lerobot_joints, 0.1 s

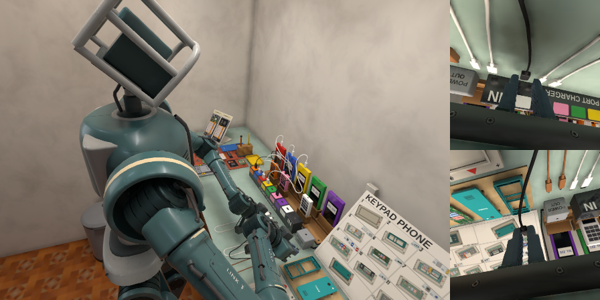R joints 43 49 -81 122 5 -74 -98, 446 -171 911, 71 0 -71, 0 100 -1, 9. L joints 48 16 -96 92 2 -79 -82, 472 26 830, 70 7 -71, -9 100 1, 22. Torso joints 491. Base. Camera 53 -586 1584, 29 81 -51, 95 -32 3
{"right_j1.pos": 42.7, "right_j2.pos": 49.1, "right_j3.pos": -81.2, "right_j4.pos": 122.4, "right_j5.pos": 4.6, "right_j6.pos": -73.6, "right_j7.pos": -97.5, "right_grip.pos": 8, "left_j1.pos": 48.2, "left_j2.pos": 16.1, "left_j3.pos": -95.6, "left_j4.pos": 91.5, "left_j5.pos": 2.4, "left_j6.pos": -79.1, "left_j7.pos": -82.0, "left_grip.pos": 20, "t1.pos": 490.5, "forward.pos": 0.0, "left.pos": 0.0, "turn_left.pos": 0.0}

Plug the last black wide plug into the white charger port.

{"right_j1.pos": 42.7, "right_j2.pos": 49.1, "right_j3.pos": -81.2, "right_j4.pos": 122.4, "right_j5.pos": 4.5, "right_j6.pos": -73.6, "right_j7.pos": -97.5, "right_grip.pos": 0, "left_j1.pos": 47.9, "left_j2.pos": 14.7, "left_j3.pos": -95.3, "left_j4.pos": 87.2, "left_j5.pos": 2.4, "left_j6.pos": -76.9, "left_j7.pos": -81.6, "left_grip.pos": 20, "t1.pos": 490.5, "forward.pos": 0.0, "left.pos": 0.0, "turn_left.pos": 0.0}
